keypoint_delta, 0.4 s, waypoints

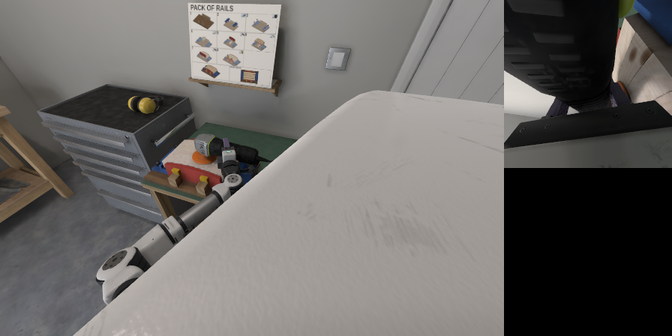R -109 491 673, -22 -1 98, -5 100 0, 61. Base. Head -52 42. Camera 666, 0 67 74, 100 0 0

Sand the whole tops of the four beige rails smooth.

R521501492500511500500491499 B500500500
